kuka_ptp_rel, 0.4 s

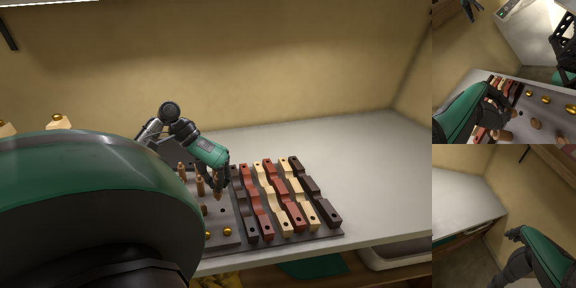R joints 84 35 -51 115 58 -111 61, 465 -93 333, 0 0 -100, 100 0 0, 96, tips 15 -12 123, 21 106 124, 4 106 125, -13 107 122, -28 104 102. L joints -24 38 51 120 94 -99 -60, 281 403 117, 5 -8 -100, -51 86 -9, 4, tips 15 -36 125, 24 -55 126, 7 -55 126, -10 -41 60, -21 -41 54. Torso joints 297. Base. Head 56 33. Camera 83 74 520, 44 69 -57, 82 -57 -6

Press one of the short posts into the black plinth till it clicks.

R: PTP_REL {A1 0.03, A2 -0.01, A3 0.01, A4 -0.12, A5 0.00, A6 0.03, A7 -0.08}
L: PTP_REL {A1 -3.30, A2 1.36, A3 13.81, A4 1.23, A5 2.20, A6 -0.03, A7 12.37}
L: GRIP(0.0)
